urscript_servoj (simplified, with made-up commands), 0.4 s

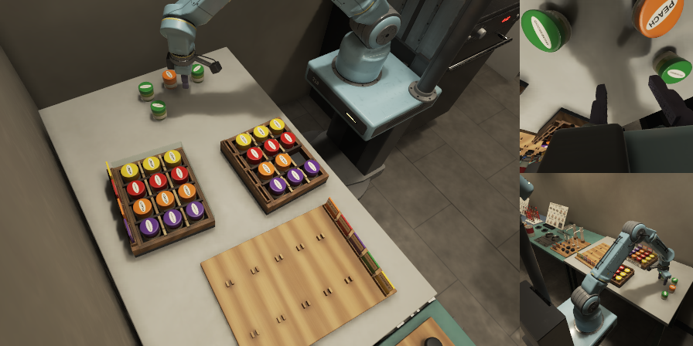R joints 9 45 -13 93 0 51 -7, 594 -166 84, 0 1 -100, -57 -82 -1, 55. Torso joints 531. Base. Camera 914 581 861, -36 -41 -84, -83 55 9
servoj([0.1576, 0.7812, -0.2258, 1.6201, 0.0013, 0.8952, -0.1171])
rq_move(61)
set_torso([0.531])
set_base([0.000, 0.000, 0.0000])

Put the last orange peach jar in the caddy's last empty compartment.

servoj([0.2593, 0.8925, -0.2412, 1.4135, -0.0109, 1.0098, -0.1467])
set_base([0.000, 0.000, -0.0003])
